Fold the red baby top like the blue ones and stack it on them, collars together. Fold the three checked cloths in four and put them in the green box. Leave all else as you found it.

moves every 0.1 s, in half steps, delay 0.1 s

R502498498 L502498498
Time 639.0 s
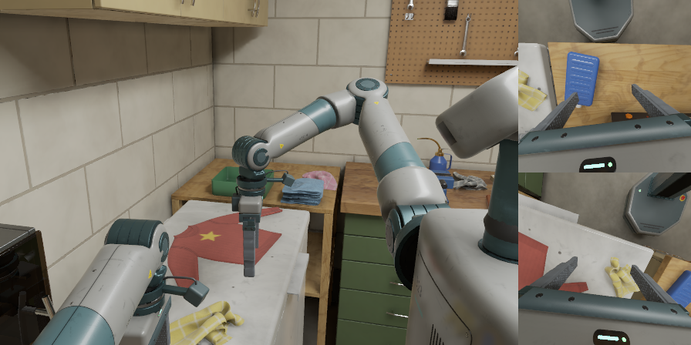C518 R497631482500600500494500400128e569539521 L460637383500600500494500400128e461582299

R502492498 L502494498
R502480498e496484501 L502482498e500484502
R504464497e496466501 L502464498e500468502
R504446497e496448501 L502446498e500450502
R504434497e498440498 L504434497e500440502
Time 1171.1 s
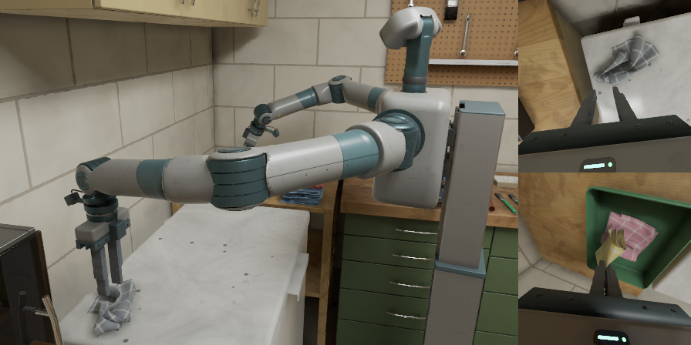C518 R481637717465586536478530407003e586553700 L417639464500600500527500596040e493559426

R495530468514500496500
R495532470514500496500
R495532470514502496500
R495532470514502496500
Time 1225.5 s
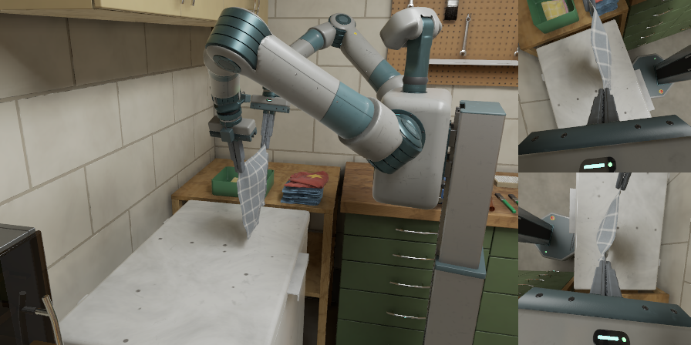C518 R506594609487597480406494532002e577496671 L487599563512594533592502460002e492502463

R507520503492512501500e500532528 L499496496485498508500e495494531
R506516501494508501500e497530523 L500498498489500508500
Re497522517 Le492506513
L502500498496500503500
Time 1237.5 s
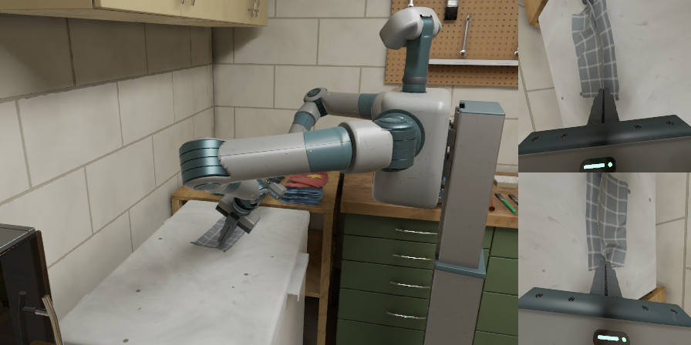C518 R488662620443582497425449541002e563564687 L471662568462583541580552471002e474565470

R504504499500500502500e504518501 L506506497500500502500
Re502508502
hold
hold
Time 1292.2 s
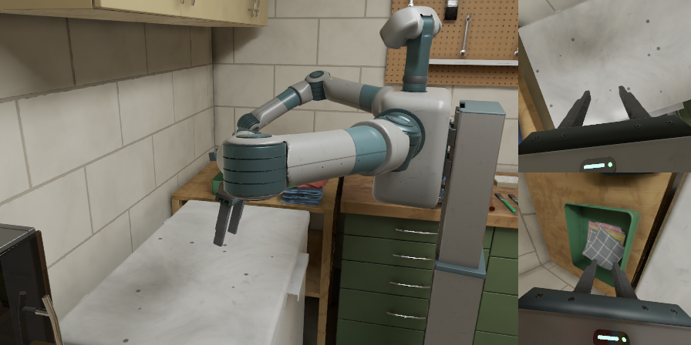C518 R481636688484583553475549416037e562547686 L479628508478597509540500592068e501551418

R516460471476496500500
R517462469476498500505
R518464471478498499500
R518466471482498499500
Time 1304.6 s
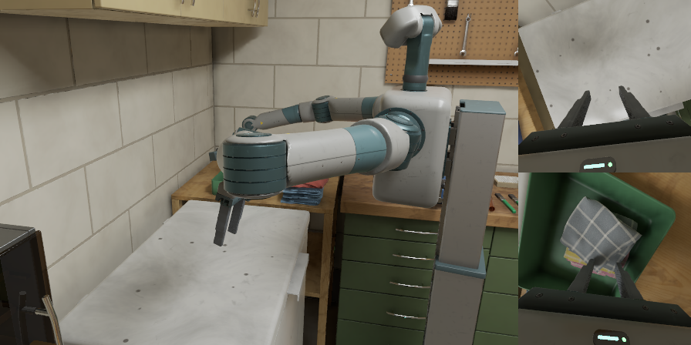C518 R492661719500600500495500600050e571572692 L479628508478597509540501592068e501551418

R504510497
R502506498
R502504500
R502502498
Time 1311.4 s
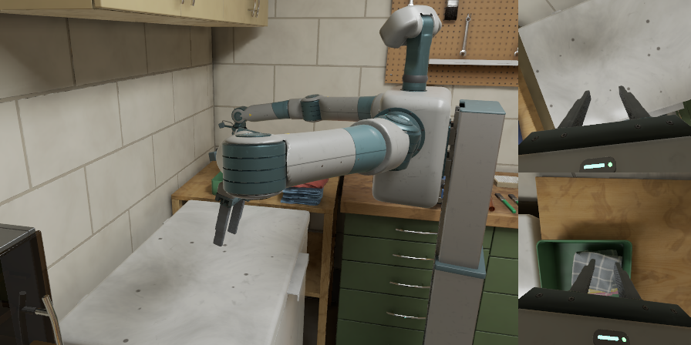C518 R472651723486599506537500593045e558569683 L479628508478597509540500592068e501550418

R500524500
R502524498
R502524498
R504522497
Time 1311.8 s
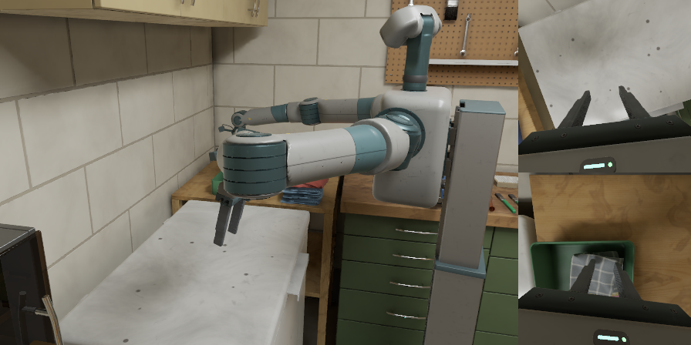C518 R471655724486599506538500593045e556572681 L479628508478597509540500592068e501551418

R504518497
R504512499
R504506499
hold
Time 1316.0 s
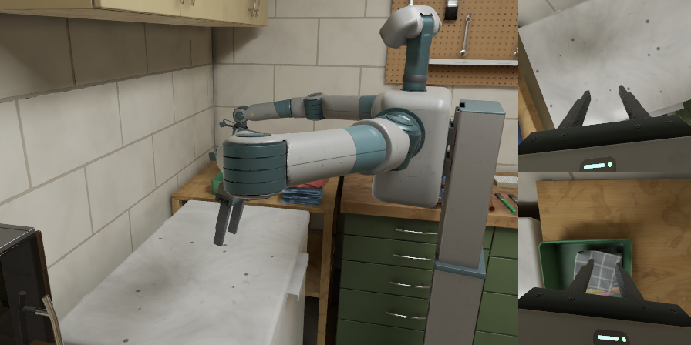C518 R473647722485599507540499592051e562567686 L479628508478597509540500592068e501551418

R515442465503512504500
R517448455505514505504
R521454438505516505500
R525456429505518507505
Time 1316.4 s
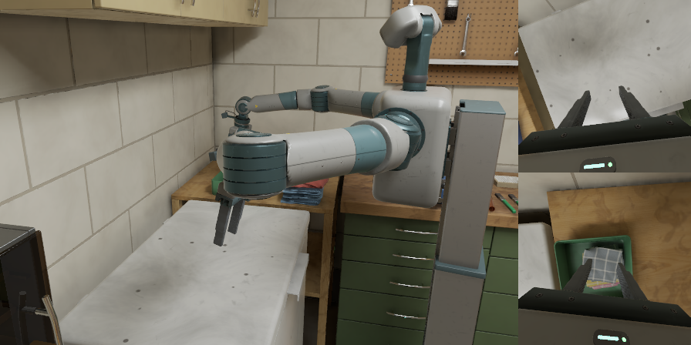C518 R474637717483598510545498589059e569560692 L479628508478597509540500592068e501551418

R528460419505518505500
R527462413505518505504
R528466407505518505500
R528472407505518505504
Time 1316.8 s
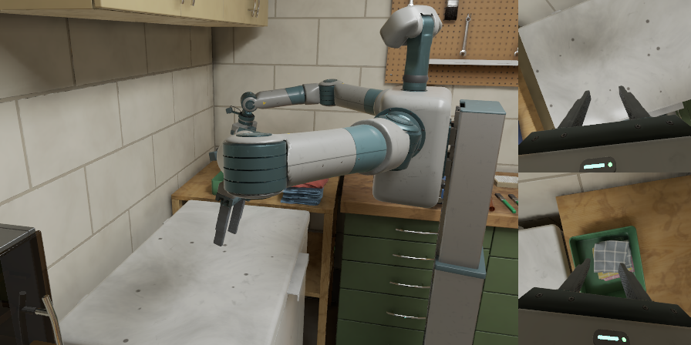C518 R478630704481597516554497584068e576554696 L479628508478597509540500592068e501551418

R528478409505518505500
R529480412505520505503
R529484414505520503500
R529486416505520503504e482484489
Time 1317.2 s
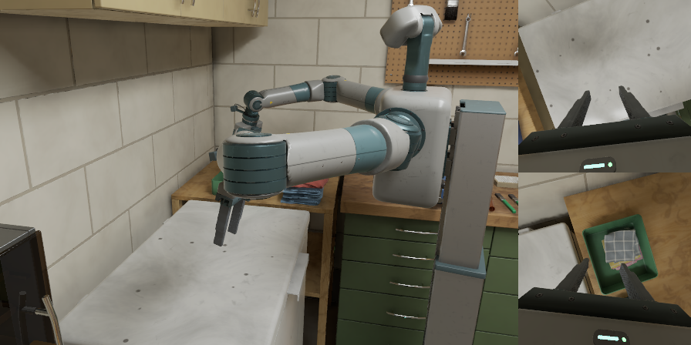C518 R483626689480595522564496577075e578551697 L479628508478597509540500592068e501551418

R529488416505520503500e477480485
R531488416505520503503e471486482
R531488414505520503500e469488481
R531490414505520503504
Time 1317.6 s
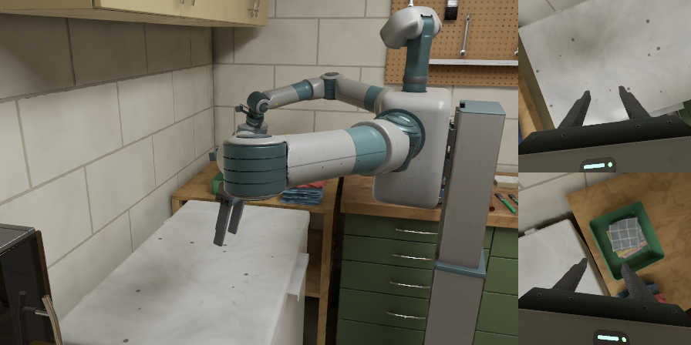C518 R487624675480594527572496569082e576548695 L479628508478597509540501592068e501551418

R533492412507520503500
R533494414507520503500
R531494416505520503500
R529496425505518503504
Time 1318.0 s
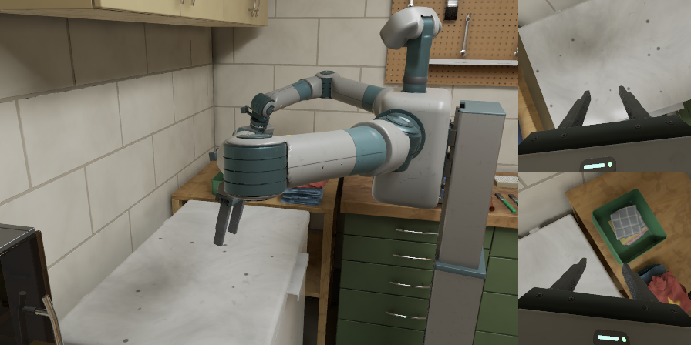C518 R492623660481593533580495560086e570546691 L479628508478597509540501592068e501551418

R525496439502514502500
R521498454502510502500
R514498473
hold
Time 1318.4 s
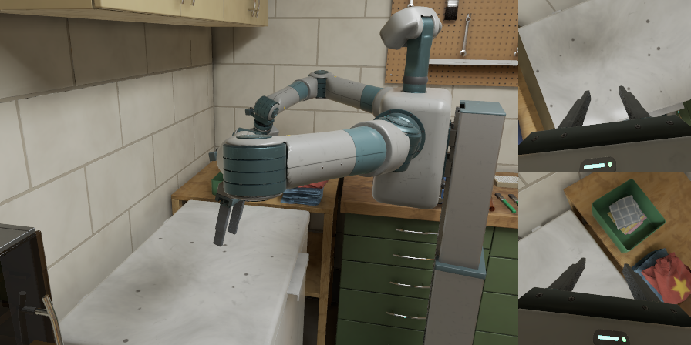C518 R496622649483591537585495552090e563546687 L479628508478597509540500592068e501551418

hold
hold
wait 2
R500500502
R501500504
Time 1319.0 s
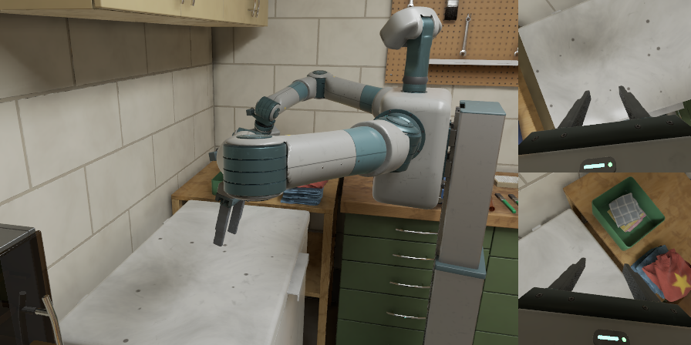C518 R497622647483591537586495551090e562546686 L479628508478597509540500592068e501551418

hold
hold
hold
hold
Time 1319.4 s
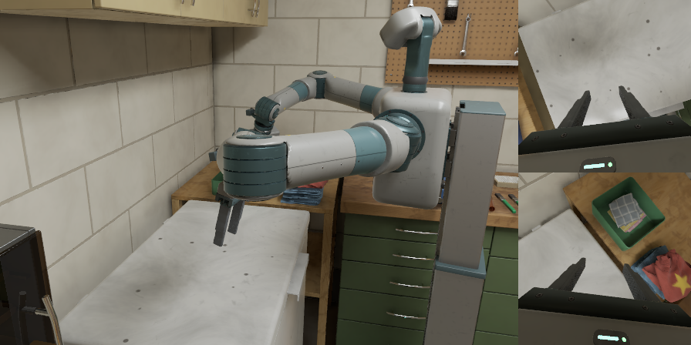C518 R497623647483591537586495551090e563546686 L479628508478597509540500592068e501551418

hold
hold
hold
hold
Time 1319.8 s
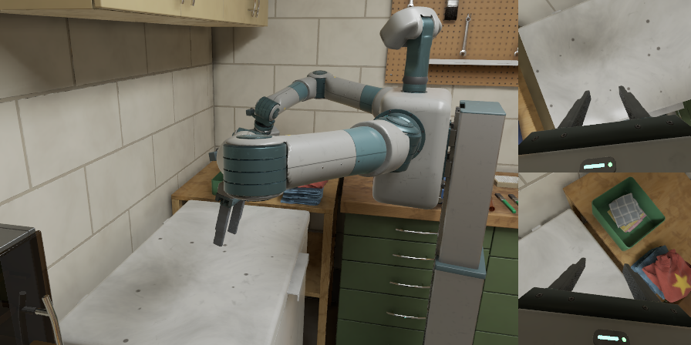C518 R497623647483591537586495551090e563546686 L479628508478597509540500592068e501551418

hold
hold
hold
hold
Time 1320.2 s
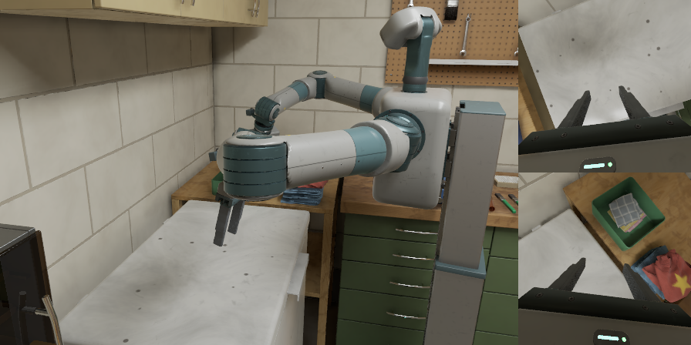C518 R497623647483591537586495551090e563546686 L479628508478597509540500592068e501551418

done
